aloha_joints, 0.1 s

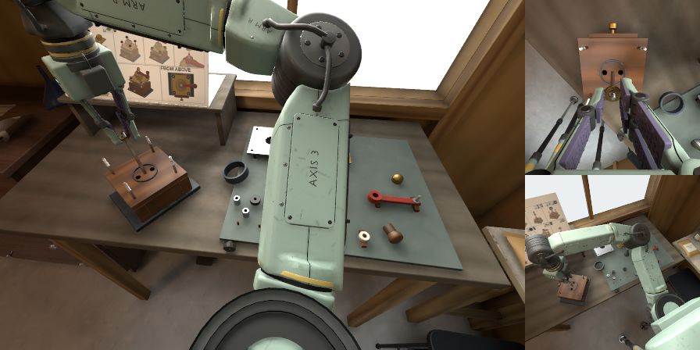R joints 9 118 -74 93 -61 102 37, 562 334 201, 0 0 -100, 81 -58 0, 19. Torso joints 618. Base. Camera 234 10 485, 66 9 -75, 13 -99 0
[0.153, 2.056, -1.295, 1.630, -1.061, 1.786, 0.654, 0.16, 0.618, 0.000, 0.000, 0.000]

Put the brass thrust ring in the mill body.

[0.153, 2.052, -1.300, 1.636, -1.066, 1.779, 0.657, 0.00, 0.618, 0.000, 0.000, 0.000]
